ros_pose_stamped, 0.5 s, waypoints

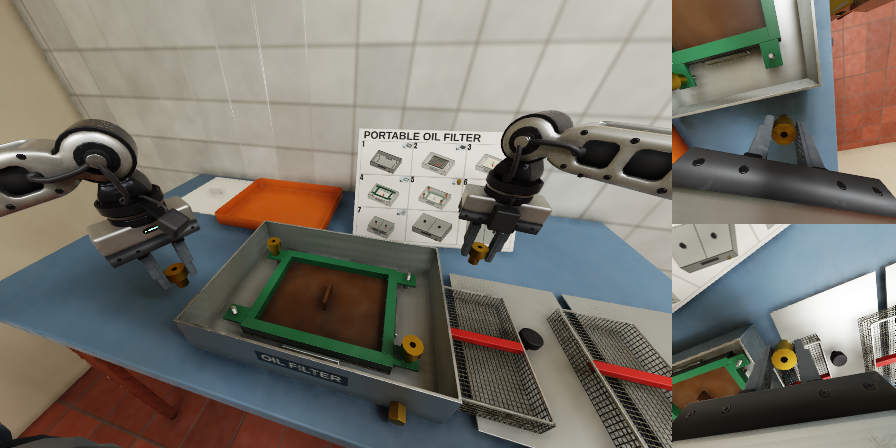R 507 -123 116, 0 1 -100, -8 -100 -1, 29. L 282 369 114, 0 -1 -100, -93 36 -1, 29. Base. Head 19 36. Camera 123 29 405, 77 26 -58, 32 -95 0
right_pose: {position: {x: 0.5074, y: -0.1227, z: 0.1162}, orientation: {x: -0.999, y: 0.039, z: -0.001, w: 0.003}}
right_gripper: {position: 0.0289}
left_pose: {position: {x: 0.2818, y: 0.3686, z: 0.1143}, orientation: {x: 0.563, y: -0.826, z: 0.004, w: 0.000}}
left_gripper: {position: 0.0291}
base: {forward: 0.0000, left: 0.0000, turn_left: 0.000}
head: {pan: 0.331, tilt: 0.620}

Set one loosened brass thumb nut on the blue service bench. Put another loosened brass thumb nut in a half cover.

right_pose: {position: {x: 0.5130, y: -0.1409, z: 0.0389}, orientation: {x: -0.948, y: 0.317, z: 0.000, w: 0.000}}
right_gripper: {position: 0.0002}
left_pose: {position: {x: 0.2808, y: 0.3828, z: 0.0274}, orientation: {x: 0.310, y: -0.951, z: 0.000, w: -0.003}}
left_gripper: {position: 0.0003}
